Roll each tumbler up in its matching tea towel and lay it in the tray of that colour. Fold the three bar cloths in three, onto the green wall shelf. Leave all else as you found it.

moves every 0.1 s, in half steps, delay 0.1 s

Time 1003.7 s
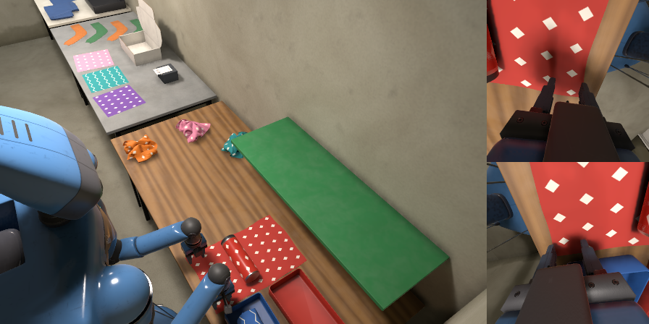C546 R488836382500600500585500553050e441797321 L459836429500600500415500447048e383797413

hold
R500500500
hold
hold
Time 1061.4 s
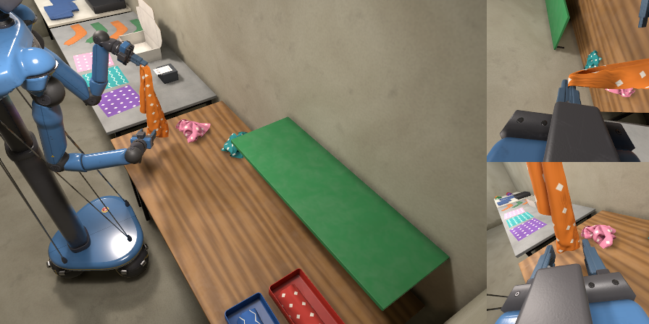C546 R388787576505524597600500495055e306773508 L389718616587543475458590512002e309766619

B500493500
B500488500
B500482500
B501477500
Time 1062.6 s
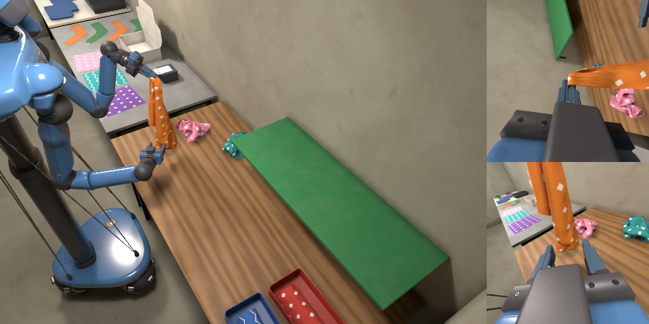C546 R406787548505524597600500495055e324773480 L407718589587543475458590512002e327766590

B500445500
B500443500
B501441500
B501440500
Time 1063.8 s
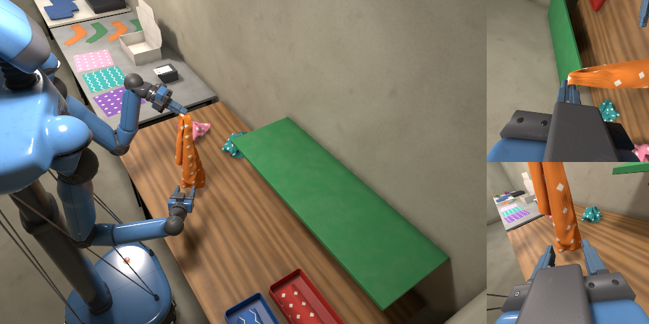C546 R449787482505524597600500494055e366773414 L450718522587543475458590512002e369766525

B501448500
B501451500
B501454500
B500457500
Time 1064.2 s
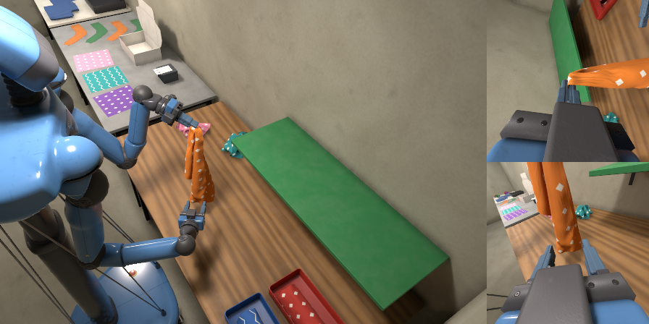C546 R461787462505524597600500494055e379773395 L463718503587544475458590512002e382766505

B500461500
B500465500
B501470500
B501475500
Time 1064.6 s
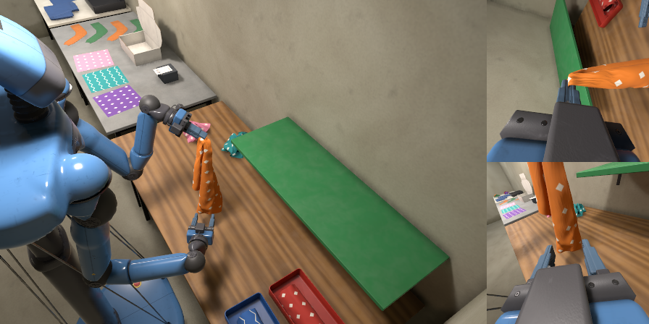C546 R471787447505524597600500494055e388773380 L472718488587543475458590512002e391766490

B500479500
B500484500
B500489500
B500494500
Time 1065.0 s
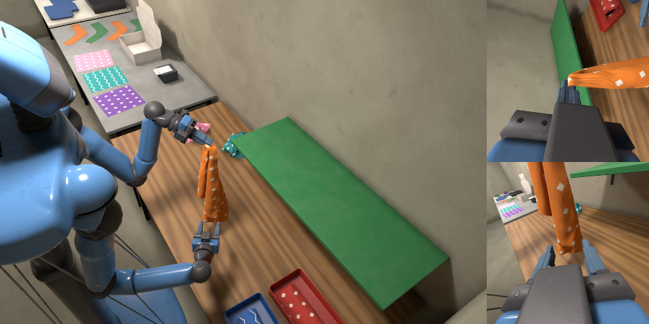C546 R476787439505524597600500494055e393773372 L478718480587544475458590512002e397766482

hold
hold
hold
hold
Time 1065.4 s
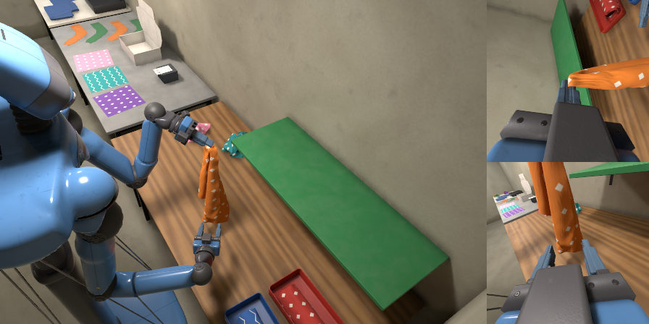C546 R477787438505524597600500494055e394773371 L478718479587543475458590512002e397766481

hold
hold
hold
hold
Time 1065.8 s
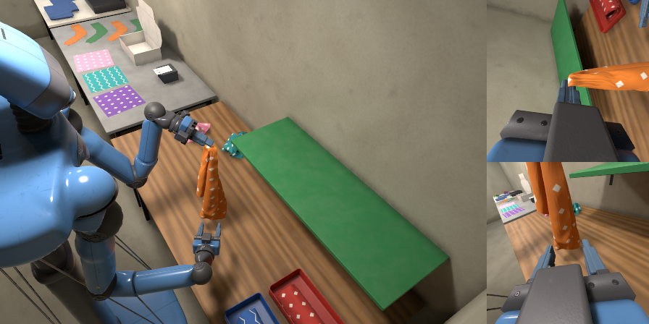C546 R477787438505524597600500494055e394773371 L478718479587543475458590512002e397766481

hold
hold
hold
hold
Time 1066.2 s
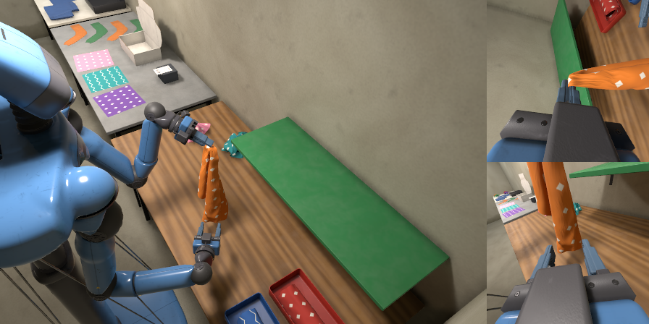C546 R477787438505524597600500494055e394773371 L478718479587543475458590512002e397766481

hold
hold
hold
hold
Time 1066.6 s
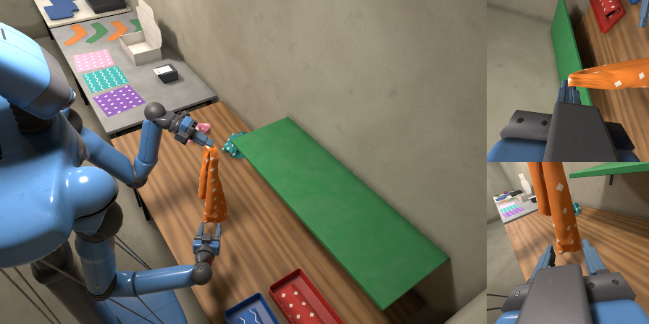C546 R477787438505524597600500494055e394773371 L478718479587543475458590512002e397766481

hold
hold
hold
hold
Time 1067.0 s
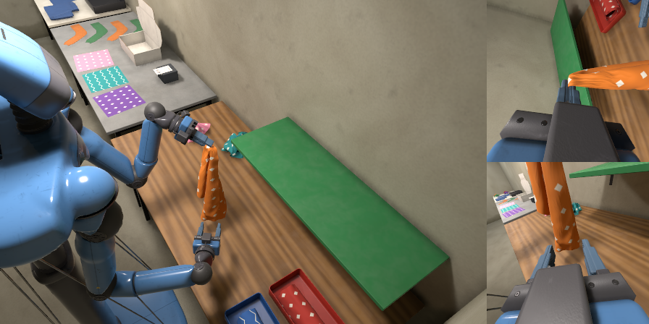C546 R477787438505524597600500494055e394773371 L478718479587543475458590512002e397766481

hold
hold
hold
hold
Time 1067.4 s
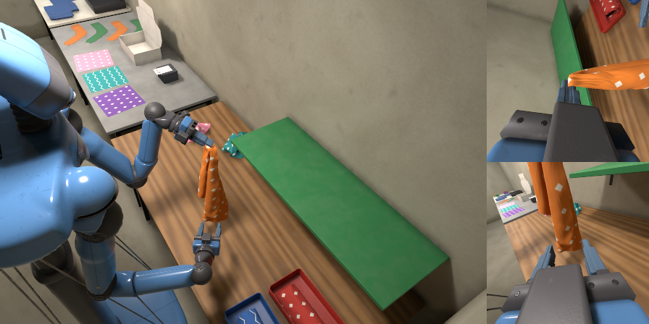C546 R477787438505524597600500494055e394773371 L478718479587543475458590512002e397766481

hold
hold
hold
hold
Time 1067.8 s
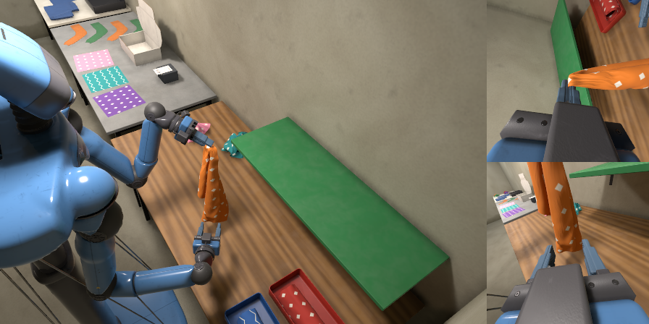C546 R477787438505524597600500494055e394773371 L478718479587543475458590512002e397766481

hold
hold
hold
hold
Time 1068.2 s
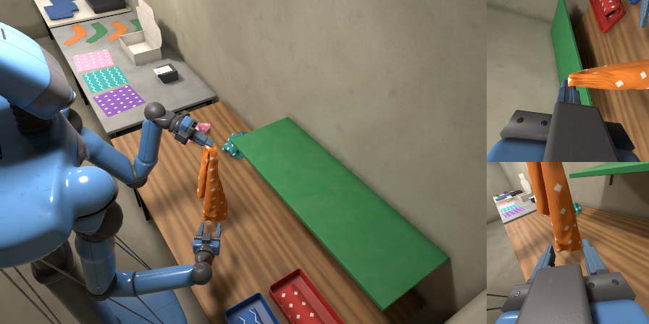C546 R477787438505524597600500494055e394773371 L478718479587543475458590512002e397766481

hold
hold
hold
hold
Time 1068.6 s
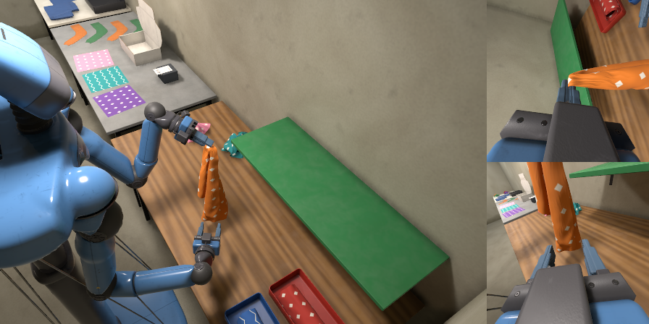C546 R477787438505524597600500494055e394773371 L478718479587543475458590512002e397766481

hold
hold
hold
hold
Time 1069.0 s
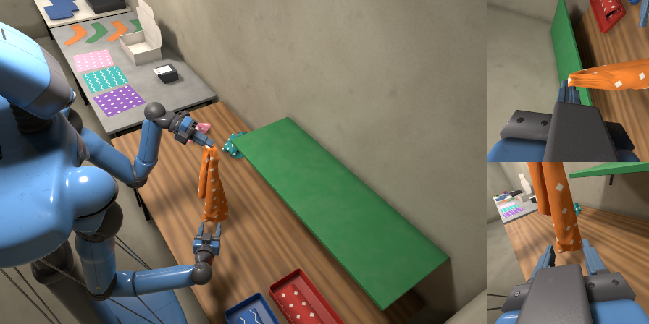C546 R477787438505524597600500494055e394773371 L478718479587543475458590512002e397766481

hold
hold
hold
hold
hold
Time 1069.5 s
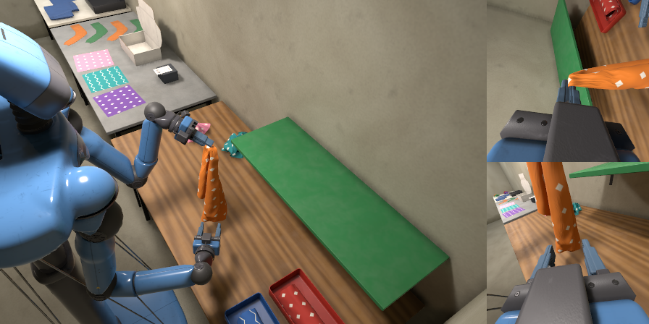C546 R477787438505524597600500494055e394773371 L478718479587543475458590512002e397766481

hold
hold
hold
hold
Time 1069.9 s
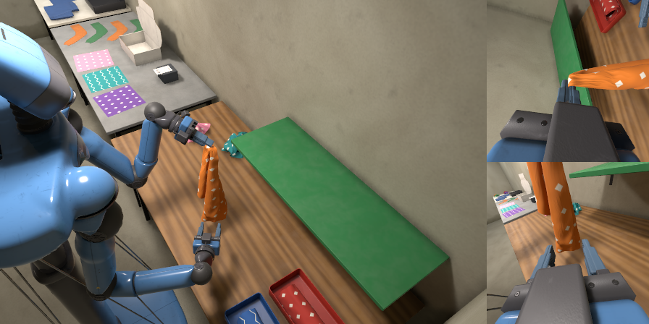C546 R477787438505524597600500494055e394773371 L478718479587543475458590512002e397766481

hold
R494500510503500499500 L499500506500496500500
R487500520507500500497 L498500515500490500500
R481500531512498500500 L496498521500484500500
R478498538514498500500 L495498527500480500500
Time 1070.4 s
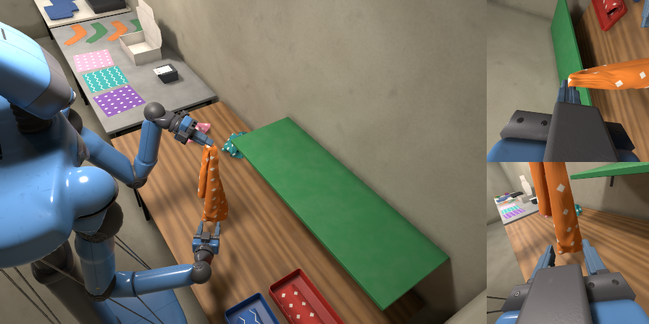C546 R475787440505521598600500494055e393773370 L478718480587543478458590510002e397766481

R478498543514498500500 L495498530501478498500
R480498544516498501500 L497500531501478498500
R482496543517498499495 L496500528500478500500
R482498543515498498493 L496500528500478500500
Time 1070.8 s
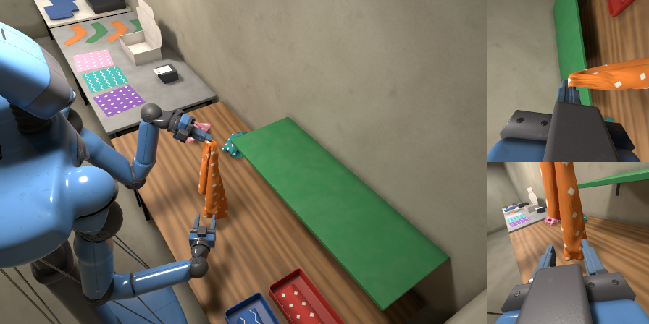C546 R471787450504510599600500496052e393773366 L477718487590543493457590503002e396767480

R482498543514498500500 L495500530500478500500
R482496543516498501497 L494498529500478500500
R482496543516498501500 L494498529500478500500
R482496543514498500500 L495500530500478500500
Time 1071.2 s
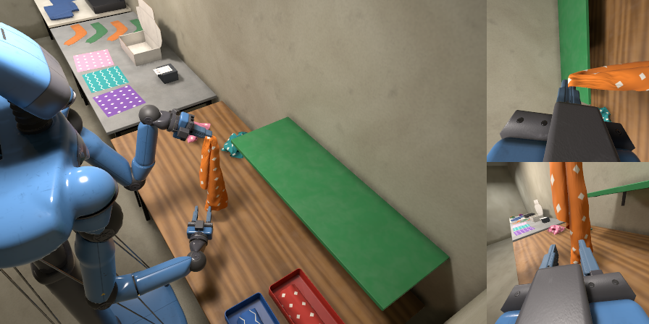C546 R467786459502498600600500498042e397773363 L476718493590543508457590496002e396767479

R485494543517498499500 L495500530500478500500
R487494544517498499500 L494500529500478500500
R488496545516498501500 L494498529500480500500
R490494546516498501497 L494498529500478500500
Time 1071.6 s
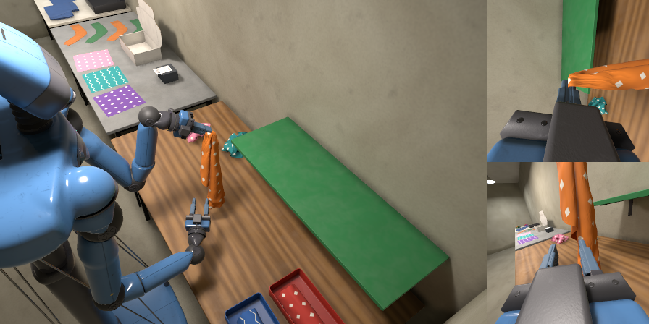C546 R464785469501485599600500499042e402774363 L475718500587543522458590489002e396767477

R491494544516498501500 L494500529500478500500
R493494545516496501500 L494500529500478500500
R496492545517496499500 L494500529500478500500
R496492545517498499497 L494500529501478498500
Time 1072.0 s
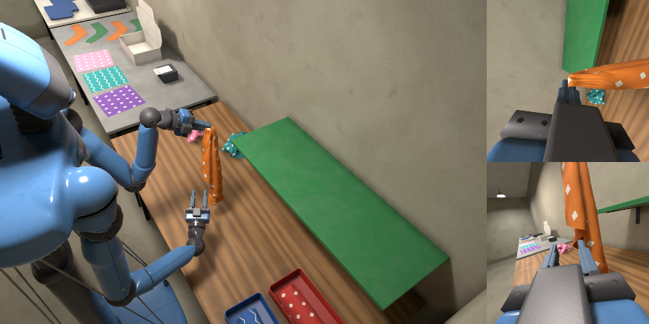C546 R462784479499473596600501501039e410775367 L473718506582544536460590482002e397767477

R497492546516498501500 L492500528501478498500
R498492544514498500500 L491498525500480500500
R499494535512498500500 L493498522500484500500
R498496522507498500500 L497500517500488500500
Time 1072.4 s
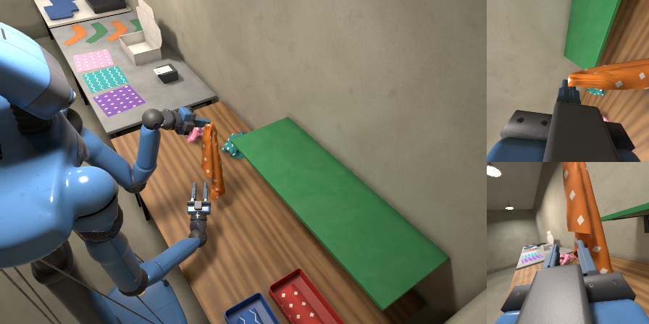C546 R461782489498461592600500503036e418776376 L472718513576543549464590477002e398767476

R498496511
R499498502502500501500
hold
hold
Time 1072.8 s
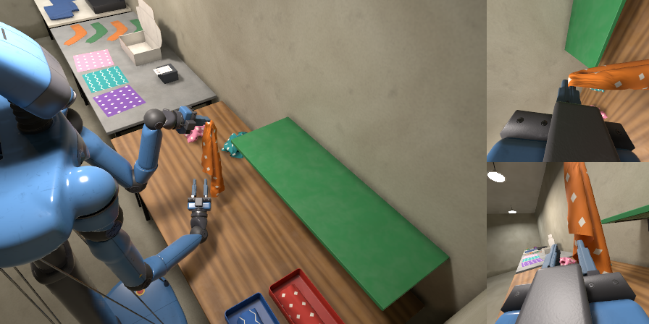C546 R461782493497458590600500503036e420776379 L471718515573543553465590475002e398766475

hold
hold
hold
hold
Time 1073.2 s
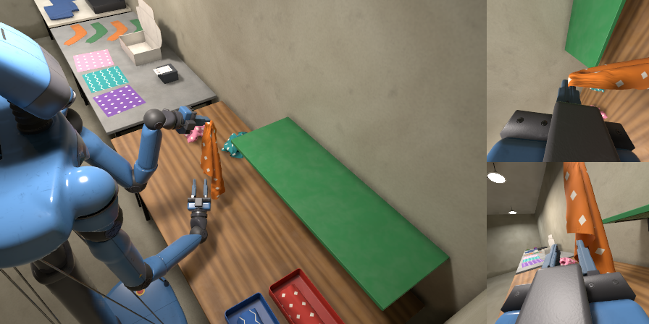C546 R461782492497457590600500503036e420776379 L471718515573543553465590475002e398766475

hold
hold
hold
hold
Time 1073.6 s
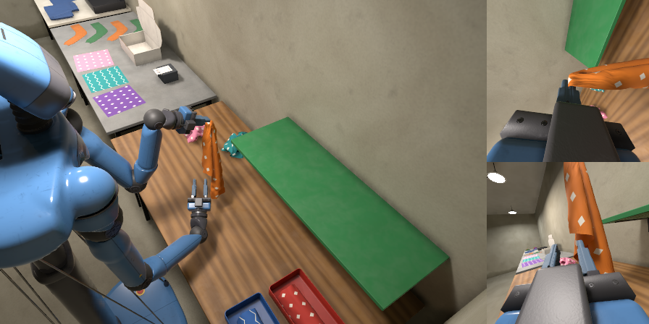C546 R461782492497457590600500503036e420776379 L471718515573543553465590475002e398766475

hold
hold
hold
hold
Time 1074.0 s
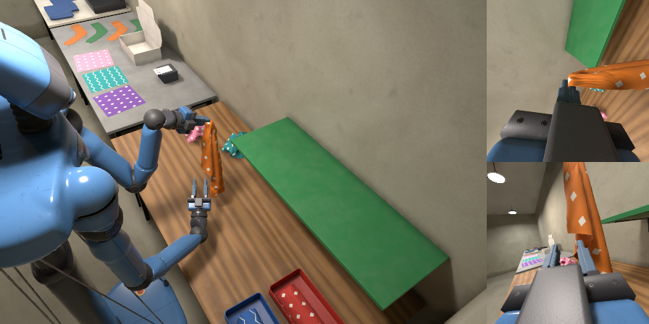C546 R461782492497457590600500503036e420776379 L471718515573543553465590475002e398766475

hold
hold
hold
hold
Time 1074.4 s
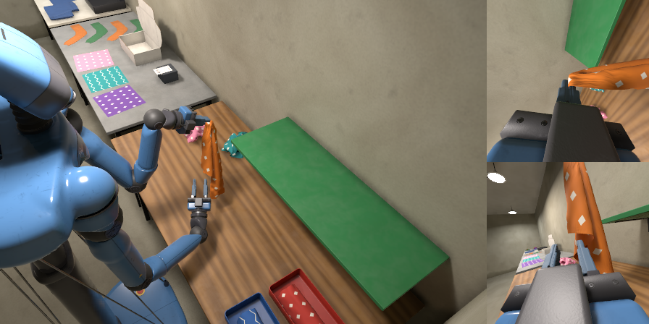C546 R461782492497457590600500503036e420776379 L471718515573543553465590475002e398766475

hold
hold
hold
hold
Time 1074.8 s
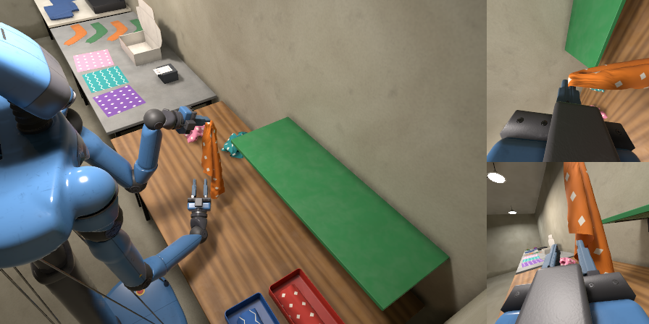C546 R461782492497457590600500503036e420776379 L471718515573543553465590475002e398766475

hold
hold
hold
R501498510
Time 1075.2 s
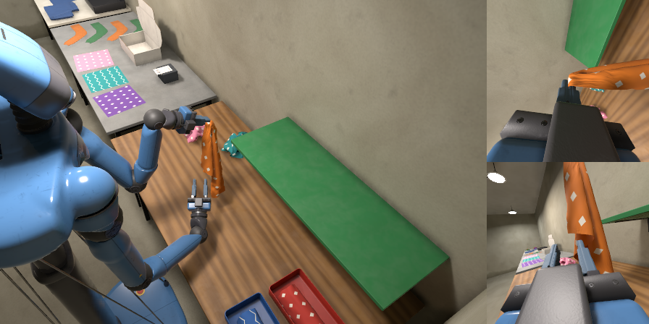C546 R461782492497457590600500503036e420776379 L471718515573543553465590475002e398766475

R501496522
R500492531
R498488537
R500484538
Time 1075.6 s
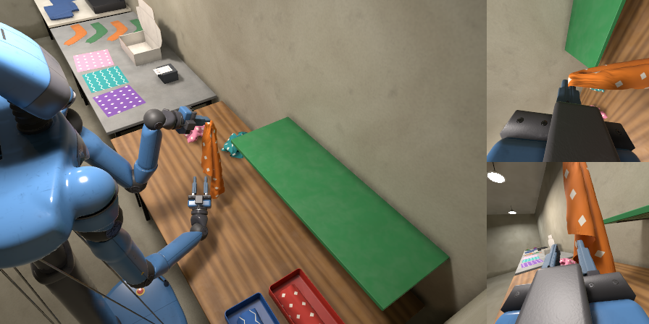C546 R461781496497457590600500503036e422775382 L471718515573543553465590475002e398766475

R499480535
R501476532
R499474528
R499476521
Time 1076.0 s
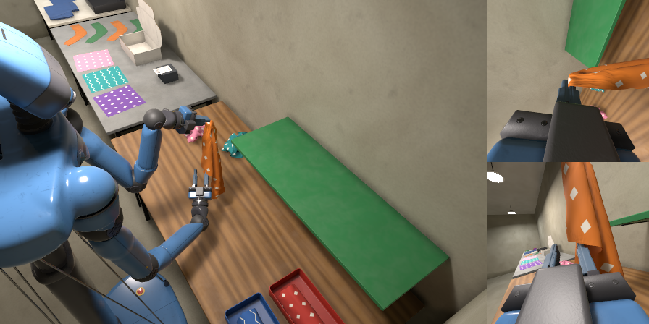C546 R461777504497457590600500503036e424774387 L471718515573543553465590475002e398766475

R500478514
R501478510
R499478509
R499482506
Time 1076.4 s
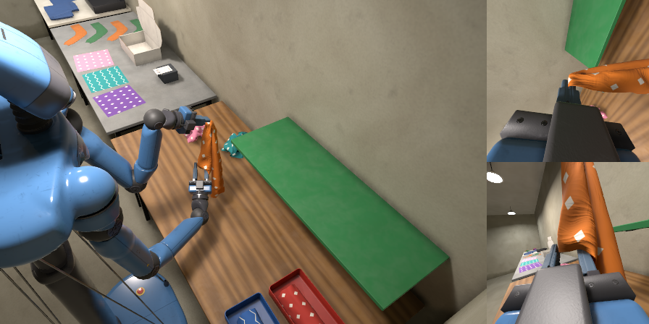C546 R461772508497457590600500503036e425774389 L471718515573543553465590475002e398766475

R500486504
hold
R500498500
hold
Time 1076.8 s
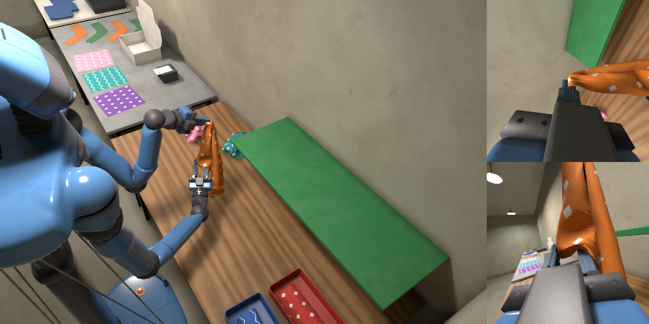C546 R461769509497457590600500503036e425774389 L471718515573543553465590475002e398766475

hold
hold
hold
hold
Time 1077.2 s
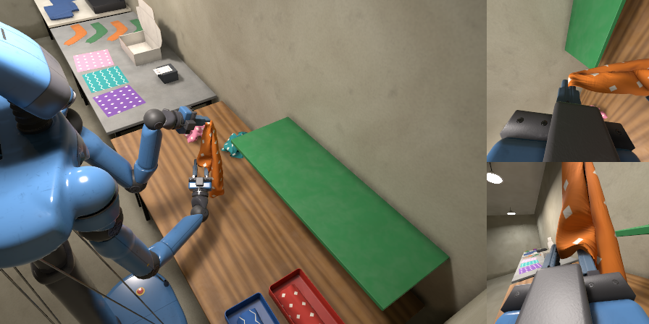C546 R462769509497457590600500503036e425774389 L471718515573543553465590475002e398766475

hold
hold
hold
hold
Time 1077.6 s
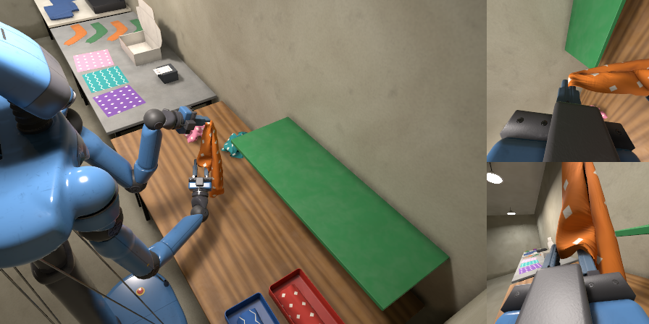C546 R462769509497457590600500503036e425774389 L471718515573543553465590475002e398766475

hold
hold
hold
hold
R500498500500500500490
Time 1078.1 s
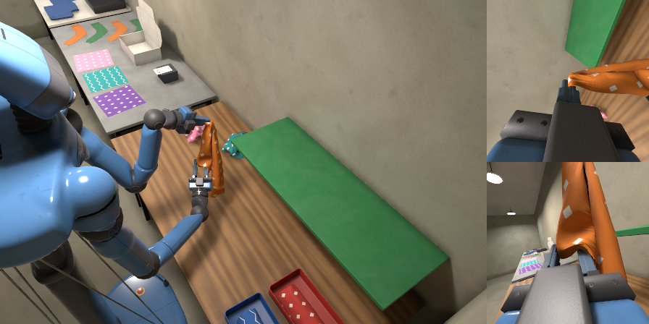C546 R462769509497457590600500503036e425774389 L471718515573543553465590475002e398766475

R500496500500500500490
R498496499500500500490
R498496499
hold
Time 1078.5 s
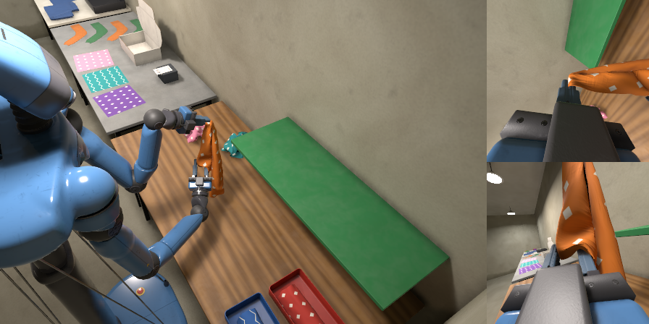C546 R461768509497458591600500503030e425774389 L471718515573543553465590475002e398766475

R500498500500500500490
R500500500500500500474
hold
hold
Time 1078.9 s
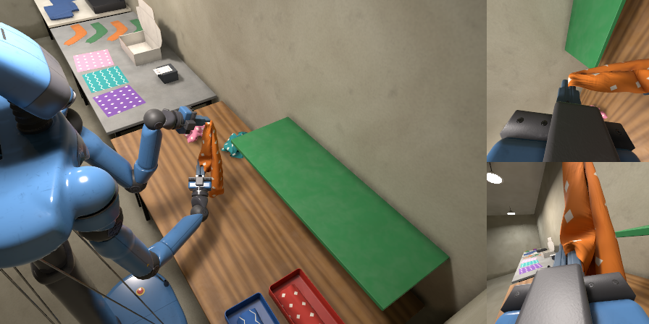C546 R461768509497458591600500503005e425774389 L471718515573543553465590475002e398766475

hold
hold
hold
hold
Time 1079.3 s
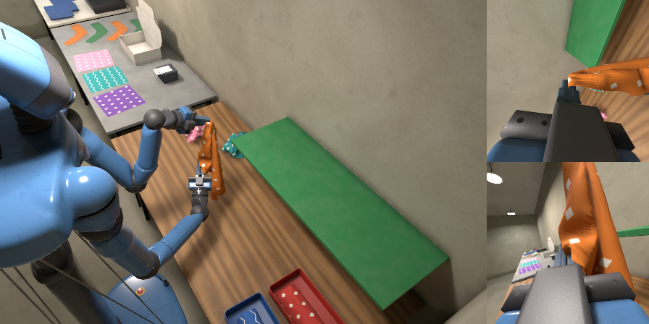C546 R461768509497458590600500503006e425774389 L471718515573543553465590475002e398766475

hold
hold
hold
hold
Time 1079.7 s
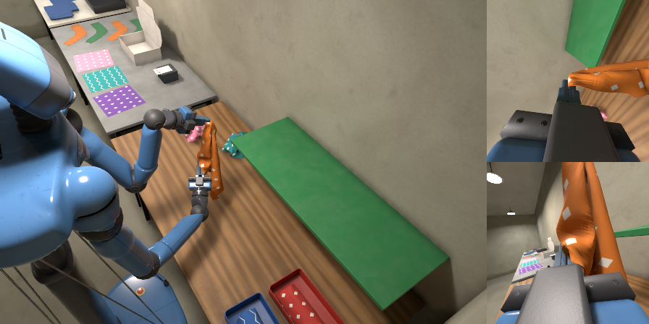C546 R461768509497458591600500503006e425774389 L471718515573543553465590475002e398766475

hold
hold
hold
hold
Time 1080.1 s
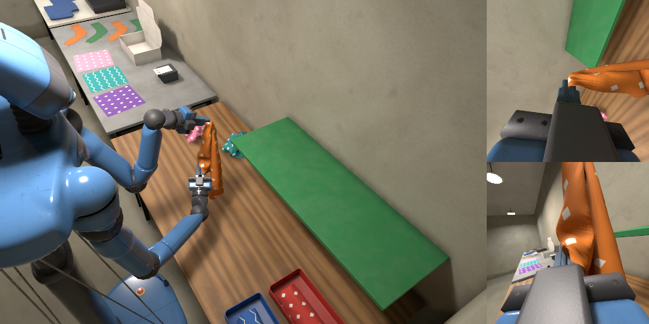C546 R461768509497458590600500503006e425774389 L471718515573543553465590475002e398766475

hold
hold
hold
hold
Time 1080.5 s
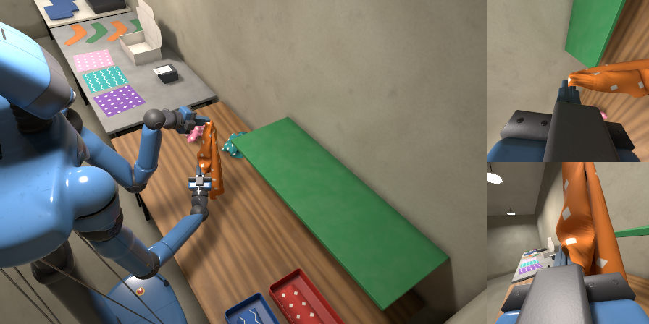C546 R461768509497458590600500503006e425774389 L471718515573543553465590475002e398766475

hold
hold
hold
hold
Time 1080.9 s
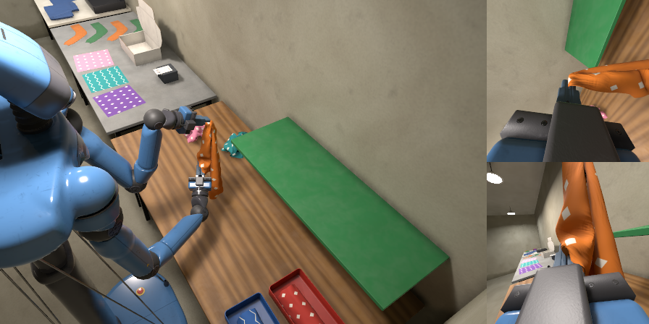C546 R461768509497458590600500503006e425774389 L471718515573543553465590475002e398766475

hold
hold
hold
hold
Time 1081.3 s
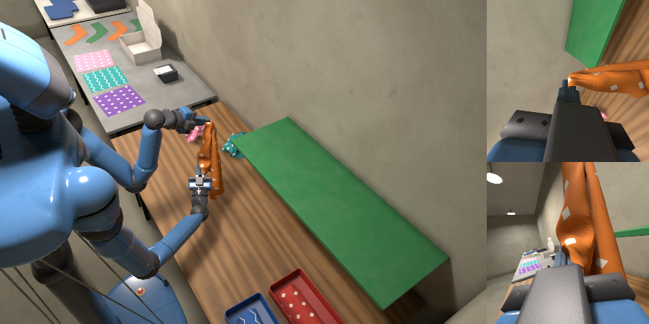C546 R461768509497458590600500503006e425774389 L471718515573543553465590475002e398766475

hold
hold
hold
hold
R503496495496504495500 L500498500
